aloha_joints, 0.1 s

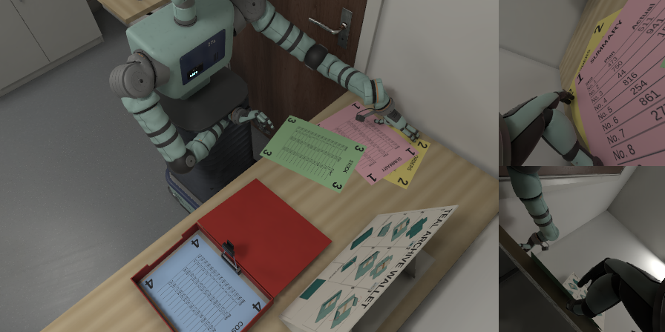R joints 41 9 -97 102 -32 -130 134, 342 67 4, 92 8 -38, 37 7 93, 15, tips 13 20 105, 13 59 105, 5 36 63. L joints 50 34 -13 74 37 -91 44, 665 351 -3, -3 31 -95, -99 -12 -1, 81, tips 13 31 89, 18 -110 89, 3 -111 91. Torso joints 182. Base. Camera 953 -542 1048, -44 36 -83, 70 71 -7
[0.879, 0.586, -0.233, 1.297, 0.654, -1.593, 0.770, 1.00, 0.013, 0.031, 0.089, 0.018, -0.110, 0.089, 0.003, -0.111, 0.091, 0.722, 0.165, -1.700, 1.772, -0.554, -2.266, 2.345, 0.19, 0.013, 0.020, 0.105, 0.013, 0.059, 0.105, 0.005, 0.036, 0.063, 0.182, 0.000, 0.000, 0.000]

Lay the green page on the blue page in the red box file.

[0.876, 0.586, -0.235, 1.295, 0.650, -1.587, 0.770, 1.00, 0.014, 0.031, 0.089, 0.018, -0.108, 0.092, 0.003, -0.111, 0.091, 0.726, 0.166, -1.697, 1.771, -0.551, -2.261, 2.344, 0.17, 0.013, 0.021, 0.105, 0.013, 0.057, 0.105, 0.005, 0.036, 0.063, 0.182, 0.000, 0.000, 0.000]
